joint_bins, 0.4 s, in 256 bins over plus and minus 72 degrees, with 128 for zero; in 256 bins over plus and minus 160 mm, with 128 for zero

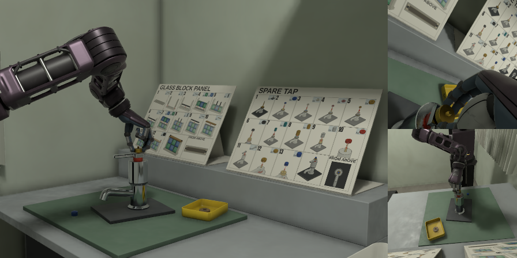R joints 119 25 -121 101 75 -73 103, 556 -87 999, 0 0 -100, 91 -42 0, 19, tips 13 24 105, 20 56 106, 5 54 105, -8 36 47, -18 35 43. Torso joints 621. Camera -186 -1143 1202, 67 74 -11, 74 -67 1

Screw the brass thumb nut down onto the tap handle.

127 125 126 121 128 135 120 89 126 116 130 129 137 129 128 135 129 128 128 128 128 128 128 128
